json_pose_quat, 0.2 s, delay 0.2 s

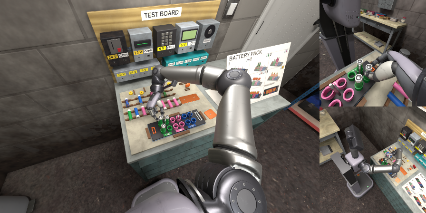R 381 -156 933, -59 -16 -79, -25 97 -1, 6, tips 13 26 104, 13 51 106, 5 37 57, -9 35 51. Base. Head -25 52. Camera 119 -34 1386, 56 -26 -79, -42 -91 0
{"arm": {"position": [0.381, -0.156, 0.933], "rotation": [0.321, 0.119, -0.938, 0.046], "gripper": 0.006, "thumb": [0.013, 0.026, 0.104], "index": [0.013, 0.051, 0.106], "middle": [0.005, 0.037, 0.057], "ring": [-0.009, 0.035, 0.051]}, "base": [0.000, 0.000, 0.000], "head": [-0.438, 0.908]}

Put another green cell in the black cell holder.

{"arm": {"position": [0.381, -0.156, 0.921], "gripper": 0.000, "thumb": [0.013, 0.032, 0.103], "index": [0.014, 0.045, 0.104], "middle": [0.005, 0.037, 0.056]}}
